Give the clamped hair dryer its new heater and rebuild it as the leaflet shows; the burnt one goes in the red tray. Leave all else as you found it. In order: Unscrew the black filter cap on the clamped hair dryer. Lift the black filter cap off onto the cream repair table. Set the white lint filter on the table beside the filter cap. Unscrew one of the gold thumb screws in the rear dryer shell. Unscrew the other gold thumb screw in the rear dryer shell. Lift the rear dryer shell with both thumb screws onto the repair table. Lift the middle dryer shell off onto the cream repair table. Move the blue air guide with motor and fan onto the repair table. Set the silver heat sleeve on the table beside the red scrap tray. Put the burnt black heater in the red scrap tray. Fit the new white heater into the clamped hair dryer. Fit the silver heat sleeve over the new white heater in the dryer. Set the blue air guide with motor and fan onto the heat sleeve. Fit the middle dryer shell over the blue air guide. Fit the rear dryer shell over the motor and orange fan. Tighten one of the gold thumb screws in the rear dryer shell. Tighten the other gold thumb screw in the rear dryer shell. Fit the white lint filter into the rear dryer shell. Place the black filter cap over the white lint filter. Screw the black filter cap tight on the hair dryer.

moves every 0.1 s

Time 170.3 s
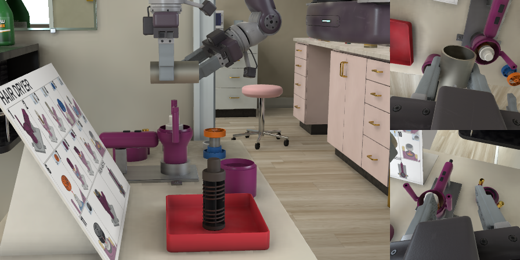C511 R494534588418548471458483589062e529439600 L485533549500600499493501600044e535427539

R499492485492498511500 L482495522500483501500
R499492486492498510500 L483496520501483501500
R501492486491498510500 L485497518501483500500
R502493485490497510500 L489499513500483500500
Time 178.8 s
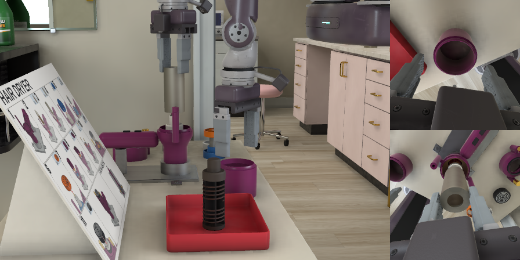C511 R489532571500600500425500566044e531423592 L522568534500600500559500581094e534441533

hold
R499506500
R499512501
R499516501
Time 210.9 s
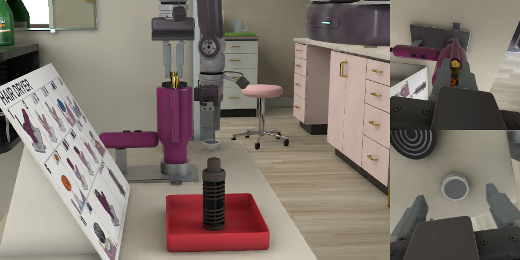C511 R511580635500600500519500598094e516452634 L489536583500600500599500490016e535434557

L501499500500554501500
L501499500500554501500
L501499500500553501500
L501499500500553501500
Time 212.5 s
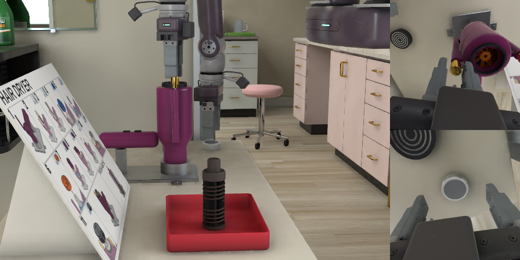C511 R511580635500600500519500598094e517453634 L488536583500600500475500403026e536434557

L501499498501477500500
L501499499500456500500
L501499499500447500500
L501499499500445500500
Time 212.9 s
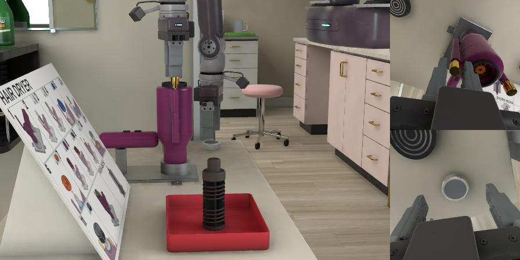C511 R511580635500600500519500598094e517453634 L488536583500600500540500408026e536434557

L501499499500445500500
L502499499500446500500
L502499499500446500500
L501499499500445500500
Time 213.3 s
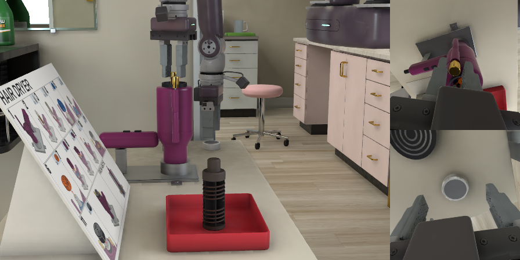C511 R511580635500600500519500598094e517453633 L489536583500600500591500458026e536434557

L501499499500445500500
L501499499500445500500
L501499499500446500500
L501499499500446500500
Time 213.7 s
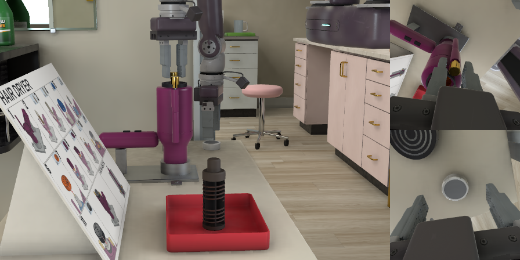C511 R511580635500600500519500598094e517453633 L488536583500600500592500539026e536434557

L501499499501445500500
L501499499501445500500
L501499499500446500500
L501499499500446500500
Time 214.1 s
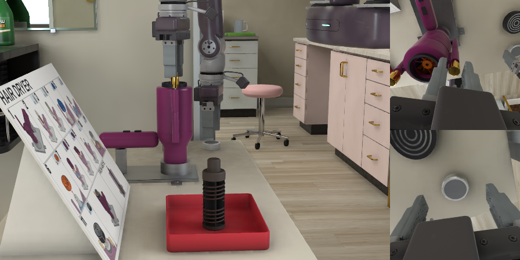C511 R511580635500600500519500598094e517453633 L488536583500600499523501597026e536434557

L501500499500446500500
L502500499501445500500
L502499499501446500500
L501499499500446500500
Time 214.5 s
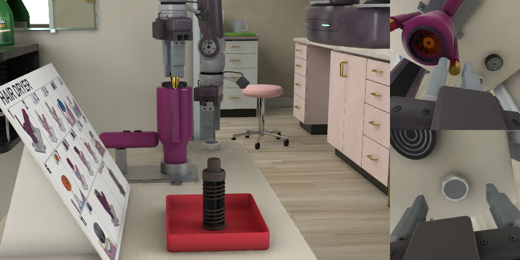C511 R511580635500600500519500598094e517453633 L489536583500600500443500582026e536434557

L501499499500445500500
L501499499500445500500
L501499499500446500500
L501499499501450500500
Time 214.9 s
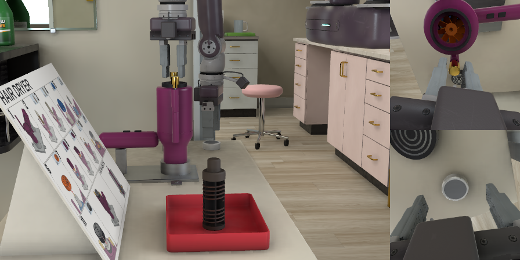C511 R511580635500600500519500598094e517453633 L488536583501600500401501513026e535434557

L501499499501469501500
L501499499500489501500
hold
hold
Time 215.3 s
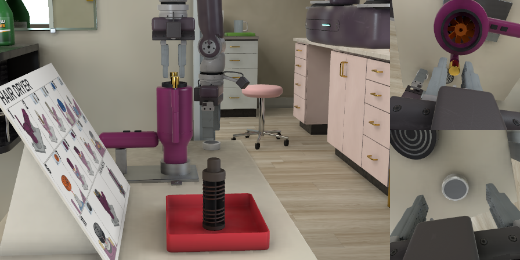C511 R511580635500600500519500598094e517453633 L488536583500600500400500494026e536434557

L501499499500500500474
hold
hold
L501499499
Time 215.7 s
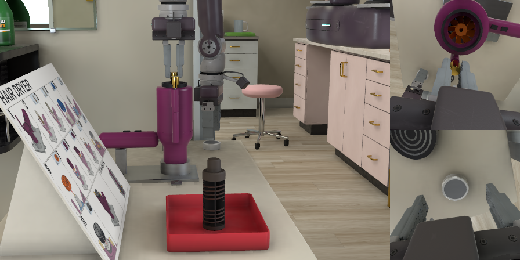C511 R512580635500600500519500598094e517453633 L489536583500600500400500494016e535434557

L501499499500504500500
L501499499500523500500
L501499499500544500500
L501499499500553500500
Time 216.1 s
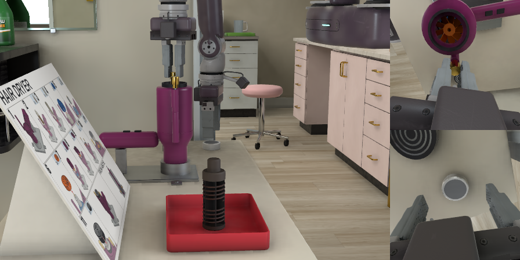C511 R511580635500600500519500598094e517453633 L489536583500600500404500529016e535434557

L501499499500555500500
L501499499500554500500
L501499499500554500500
L501499499500554500500
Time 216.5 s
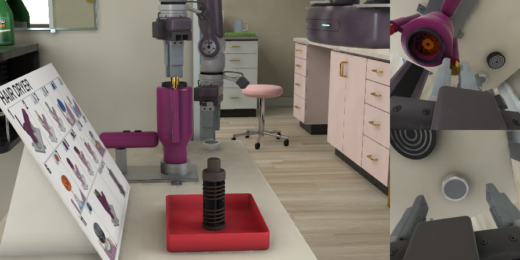C511 R511580635500600500519500598094e517453633 L489536583500600500466500594016e535434557

L501499499500555500500
L501499499500555501500
L501499500500555501500
L501499500499554500500
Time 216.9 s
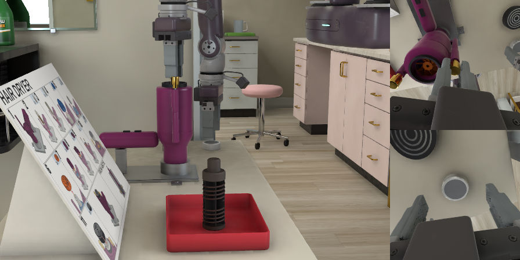C511 R511580635500600500519500598094e517453633 L489536583500600500547500588016e535434557

L501499500499555501500
L501499500500555501500
L501499500500554500500
L501499500500555500500
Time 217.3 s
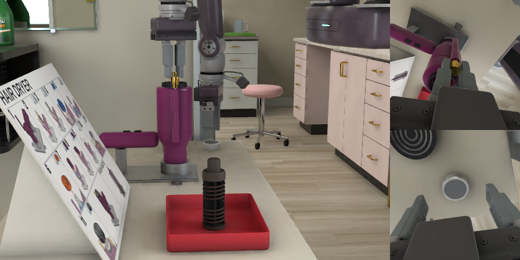C511 R511580635500600500519500598094e517453633 L489536583500600500594500534016e535434557

L501499500500555501500
L501499500500555501500
L501499500500555501500
L501499500500554501500
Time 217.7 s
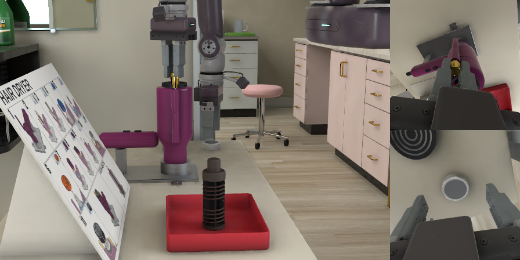C511 R511580635500600500519500598094e517453634 L488536583500600500583500444016e535434557

L501499500500555501500
L501499500500555500500
L501499500500554500500
L501499500500554501500
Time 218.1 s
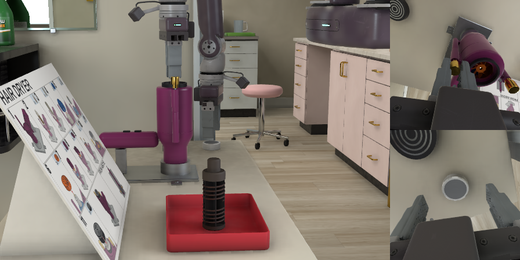C511 R511580635500600500519500598094e517452634 L488536583500600500523500403016e535434557

L501499500500551500500
L501499500500531500500
L501499500500510500500
hold
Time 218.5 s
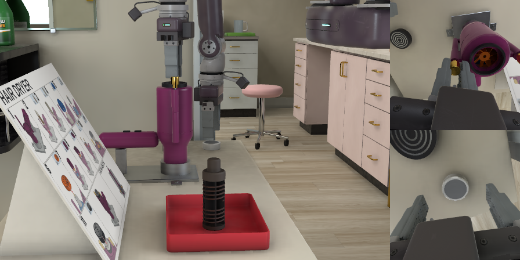C511 R511580635500600500519500598094e517453634 L488536583500600500475500403016e535434558

hold
L501499500500500500510
hold
hold
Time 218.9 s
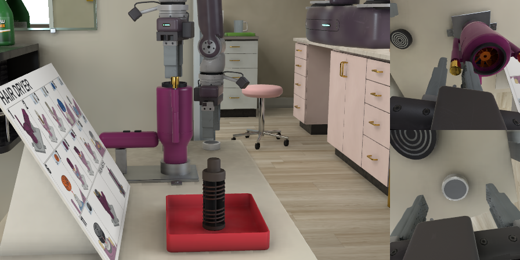C511 R511580635500600500519500598094e517453634 L488536583500600500474500403026e535434558

Le502503497
L501499498501487500500
L501499498501465501500
L502500499500450500500
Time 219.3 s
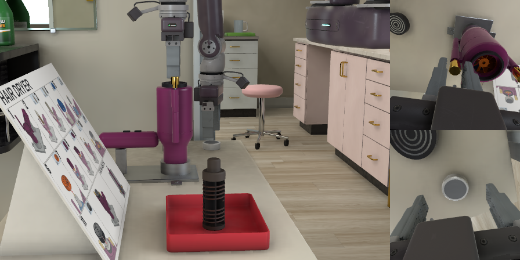C511 R511580635500600500519500598094e517452634 L488536583500600501509501400026e536434557

L502499500500446500500
L501499499500445500500
L501499499500445500500
L501499499500446500500
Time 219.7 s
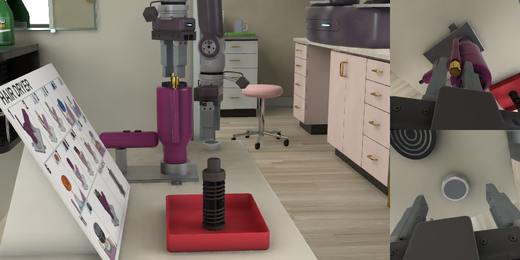C511 R511580635500600500519500598094e517453634 L488536583500600500580500440026e536434557

L501499499500446500500
L501499499500445500500
L501499499501445500500
L501499499501445500500
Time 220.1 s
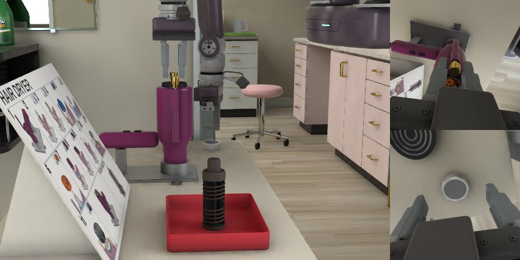C511 R511580635500600500519500598094e517453633 L488536583500600500600500509026e536434557

L501499498500446500500
L501499499500446500500
L501500499501445500500
L501500499501445500500
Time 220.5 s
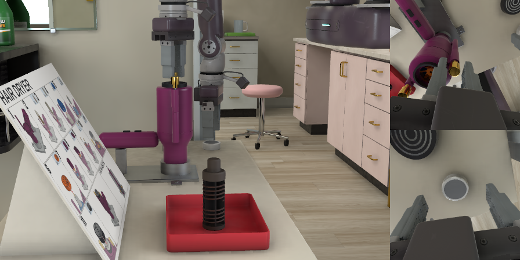C511 R511580635500600500519500598094e517453633 L488536583500600500551500586026e536434558

L502499499500445500500
L502499499500446500500
L501499499501446500500
L501499499501445500500
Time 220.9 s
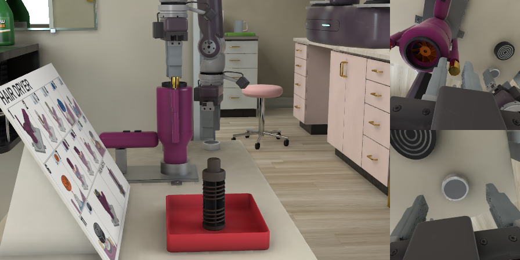C511 R511580635500600500519500598094e517453633 L488536583500600500470500595026e535434558

L501499499500446500500
L501499499500446500500
L501499499501446500500
L501499499501446500500
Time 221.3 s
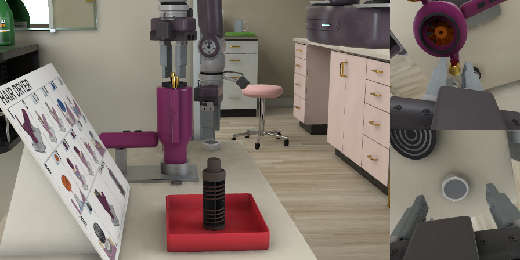C511 R511580635500600500519500598094e517453633 L489536583500600500409500542026e535434557

L501499499500445500500
L501499499500458500500
L501499500500480501500
hold
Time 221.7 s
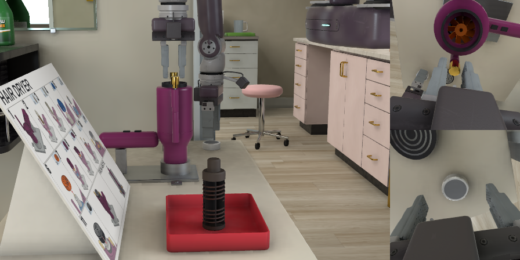C511 R511580635500600500519500598094e517453633 L488536583500600500400500494026e535434558

hold
hold
L501499499500500500474
hold
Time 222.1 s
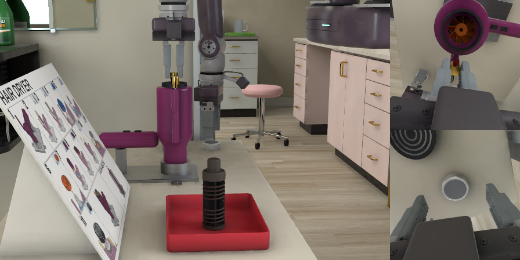C511 R511580635500600500519500598094e517453633 L489536583500600500400500494016e535434558

hold
hold
L501499499500513500500
L501499499500535500500
L501499499500550500500
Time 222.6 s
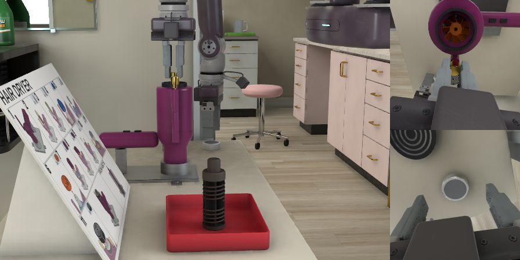C511 R511580635500600500519500598094e517453633 L489536583500600500402500519016e535434558

L501499499500554500500
L501499499500554500500
L500499499500554500500
L500499499500555500500
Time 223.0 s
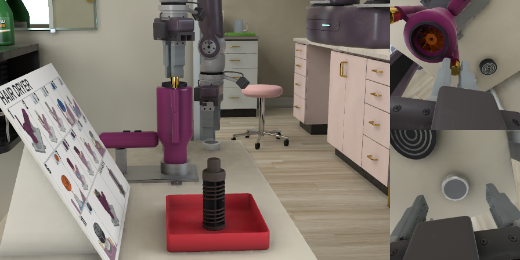C511 R511580635500600500519500598094e517453633 L489536583500600500439500579016e535434557

L500499499499555500500
L500499499499554500500
L500499499500555500500
L500499500500554500500
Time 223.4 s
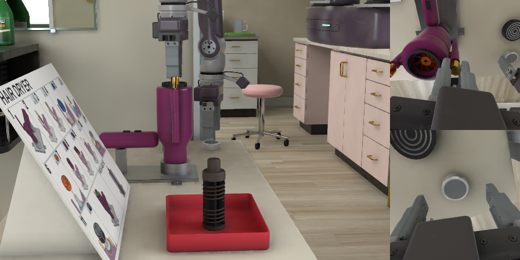C511 R512580635500600500519500598094e517453633 L489536583500600500519500598016e535434557

L500499500500554501500
L500499500500555501500
L500499500500555501500
L500499500500554501500
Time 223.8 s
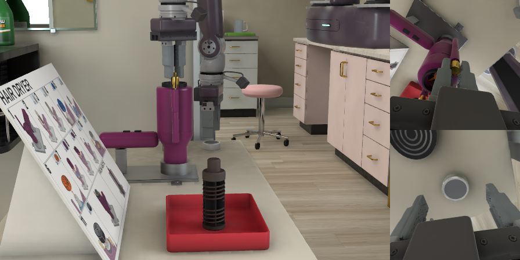C511 R511580635500600500519500598094e517453633 L489536583500600500586500552016e535434557

L500499500500554501500
L500499500500555501500
L501499500500555501500
L501499500500554501500
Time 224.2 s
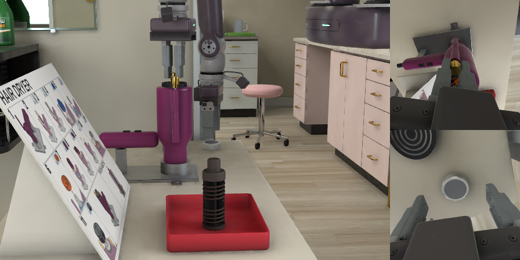C511 R511580635500600500519500598094e517453633 L488536583500600500592500462016e535434557

L501499500500554501500
L501499500500555501500
L501499500500555501500
L501499500500555500500
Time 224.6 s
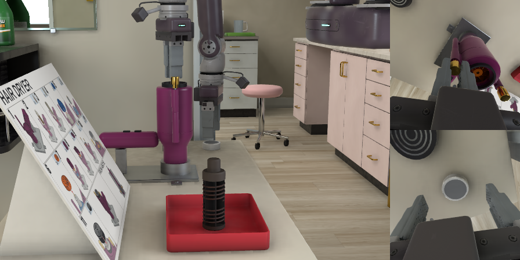C511 R511580635500600500519500598094e517452634 L488536583500600500533500406016e535434558

L501499500500554500500
L502499500500542500500
L502499500500520500500
hold
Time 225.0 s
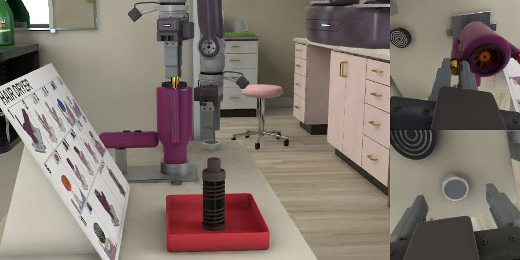C511 R511580635500600500519500598094e517452634 L488536583500600500476500403016e535434558

Le503504497
hold
hold
hold
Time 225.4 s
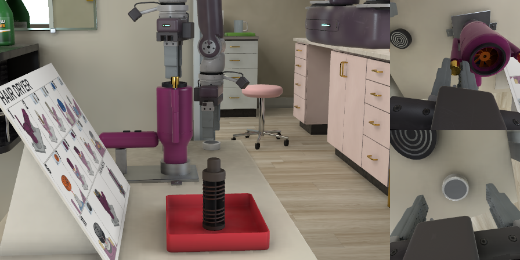C511 R511580635500600500519500598094e517452634 L488536583500600500474500403016e535434557

L502499499500499500510
hold
L501499499
hold
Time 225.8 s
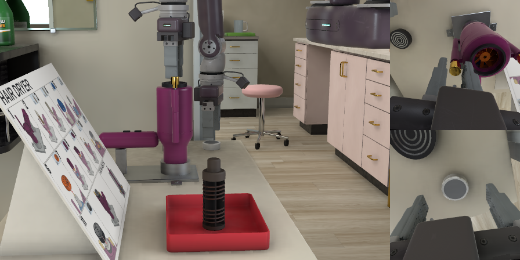C511 R512580635500600500519500598094e517452634 L489536583500600500475500403026e535434557

L501499499501488500500
L501499499501466500500
L501499499500450500500
L501499499500445500500
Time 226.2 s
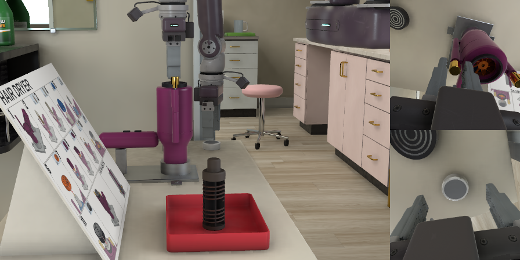C511 R511580635500600500519500598094e517453633 L488536583500600500520500402026e535434557

L501499499500445500500
L501499499500445500500
L501499499500446500500
L501499499500446500500
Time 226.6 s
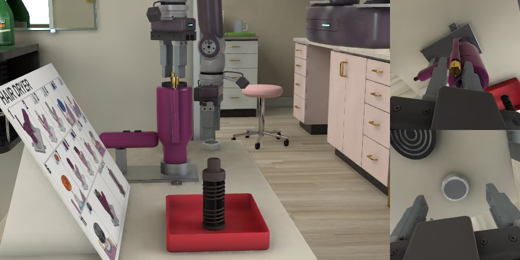C511 R511580635500600500519500598094e517453633 L488536583500600500586500449026e535434557

L502499499500446500500
L502500499500445500500
L501499499500445500500
L501499499501445500500
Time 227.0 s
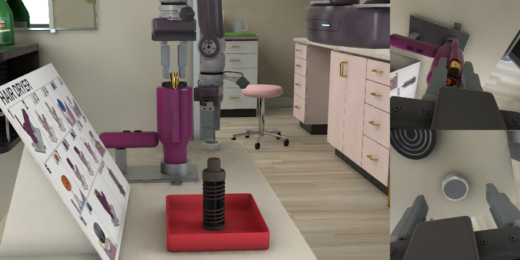C511 R511580635500600500519500598094e517453633 L488536583500600499596500529026e535434558

L501499499501445500500
L501499499500446500500
L501499499500446500500
L501499499500446500500
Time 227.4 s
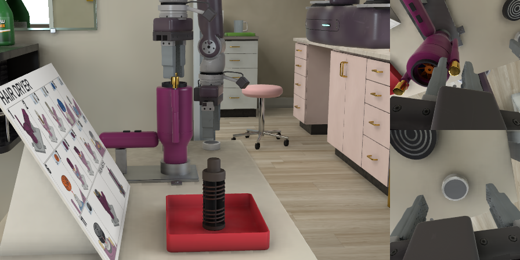C511 R511580635500600500519500598094e517453633 L488536583500600499542501591026e535434558

L501499499501445500500
L501499499501445500500
L501499499500446500500
L501499499500446500500
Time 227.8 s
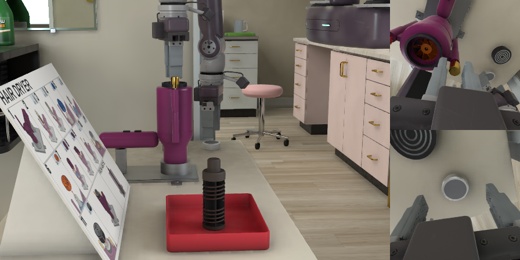C511 R511580635500600500519500598094e517453633 L488536583500600499461501592026e535434558

L501499500500445500500
L501499499501445500500
L501499499501446501500
L501499499500446500500
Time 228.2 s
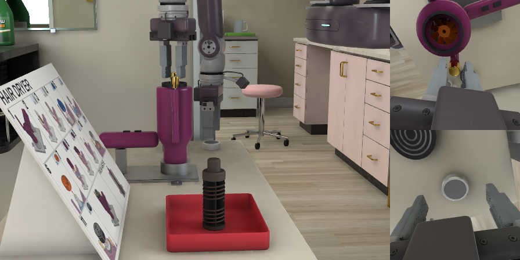C511 R511580635500600500519500598094e517453633 L488536583500600500405500532026e535434557

L501499499500458500500
L501499499500480500500
hold
hold
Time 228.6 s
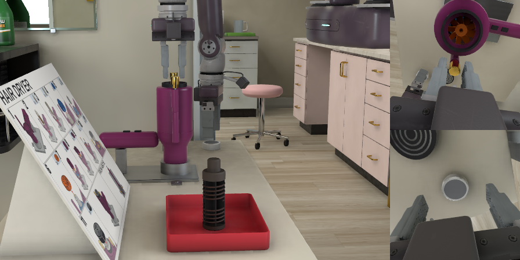C511 R511580635500600500519500598094e517453633 L488536583501600500400501494026e535434557

L501499500500501501474
hold
L501499499
hold
